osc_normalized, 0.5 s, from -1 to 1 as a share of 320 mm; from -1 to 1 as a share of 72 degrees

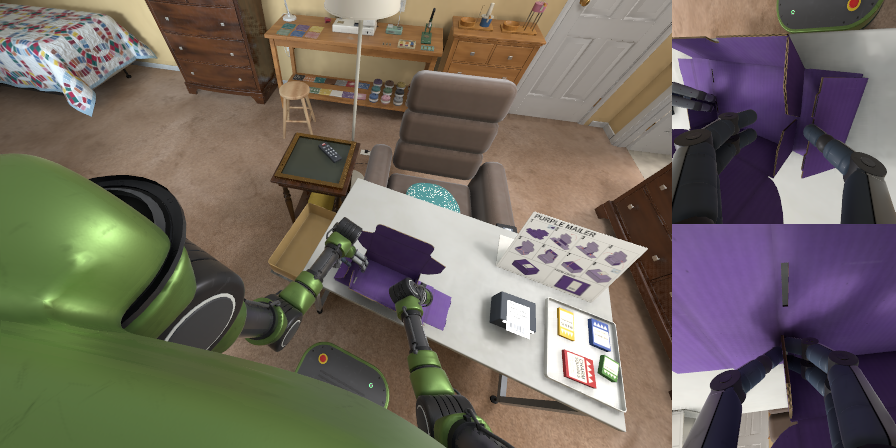R 507 -117 742, 47 8 -88, -4 100 6, 0, tips 0 -8 145, 12 7 144, -12 7 146. L 475 130 804, 0 -47 -88, 2 88 -47, 51, tips 0 31 145, 12 -37 147, -12 -38 146. Base. Camera 91 28 1713, 49 24 -84, 44 -90 0

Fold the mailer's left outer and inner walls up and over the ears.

[0.001, 0.001, -0.001, 0.000, 0.000, 0.000, 1.00, 0.000, 0.000, 0.000, 0.000, 0.000, 0.000, 0.000, 0.000, 0.000, -0.004, 0.127, 0.076, 0.135, 0.000, 0.002, 0.31, 0.000, -0.097, 0.004, 0.000, 0.022, 0.000, 0.000, 0.020, 0.000, 0.000, 0.000, 0.001]
